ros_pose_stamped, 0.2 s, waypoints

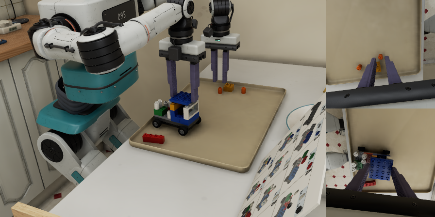R 388 -93 868, 0 0 -100, 98 -21 0, 63. L 422 184 813, 0 0 -100, -100 7 0, 25. Base. Camera 744 -976 1310, -39 80 -45, 91 40 -7
right_pose: {position: {x: 0.3884, y: -0.0929, z: 0.8679}, orientation: {x: 0.778, y: 0.629, z: 0.001, w: 0.001}}
right_gripper: {position: 0.0627}
left_pose: {position: {x: 0.4216, y: 0.1841, z: 0.8130}, orientation: {x: -0.682, y: 0.731, z: 0.000, w: 0.000}}
left_gripper: {position: 0.0253}
base: {forward: 0.0000, left: 0.0000, turn_left: 0.000}

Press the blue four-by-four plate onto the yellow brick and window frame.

right_pose: {position: {x: 0.3884, y: -0.0927, z: 0.8670}, orientation: {x: 0.778, y: 0.628, z: 0.001, w: 0.001}}
right_gripper: {position: 0.0504}
base: {forward: -0.0001, left: 0.0000, turn_left: 0.000}
